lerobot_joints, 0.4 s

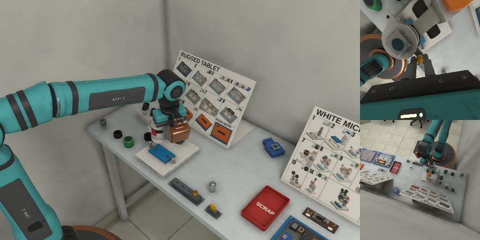R joints 5 -10 114 5 76 102, 552 -21 159, 1 7 -100, 95 -31 -2, 19. Base. Camera 28 -745 934, 49 61 -62, 77 -64 -3
{"j1.pos": 5.1, "j2.pos": -10.0, "j3.pos": 114.0, "j4.pos": 4.6, "j5.pos": 75.8, "j6.pos": 102.2, "grip.pos": 17, "forward.pos": 0.0, "left.pos": 0.0, "turn_left.pos": 0.0}

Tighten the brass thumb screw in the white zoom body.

{"j1.pos": 4.9, "j2.pos": -9.9, "j3.pos": 113.8, "j4.pos": 4.3, "j5.pos": 76.3, "j6.pos": 121.0, "grip.pos": 13, "forward.pos": 0.0, "left.pos": 0.1, "turn_left.pos": 0.0}
